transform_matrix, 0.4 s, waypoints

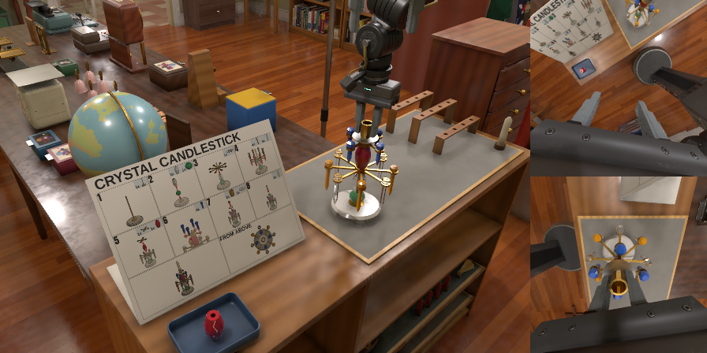R 545 12 243, 0 0 -100, 100 6 0, 27. L 400 303 569, 0 0 -100, -82 -58 0, 62. Camera 132 850 728, 54 -63 -56, -76 -65 -1
right matrix: -0.059 0.998 0.000 0.545 0.998 0.059 0.003 0.012 0.003 0.000 -1.000 0.243; gripper: 0.027
left matrix: 0.576 -0.818 -0.002 0.400 -0.818 -0.576 -0.004 0.303 0.002 0.004 -1.000 0.569; gripper: 0.062

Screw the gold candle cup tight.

right matrix: 0.324 0.946 0.001 0.545 0.946 -0.324 0.003 0.012 0.003 0.000 -1.000 0.243; gripper: 0.017
left matrix: 0.576 -0.818 -0.002 0.400 -0.818 -0.576 -0.002 0.303 0.000 0.003 -1.000 0.570
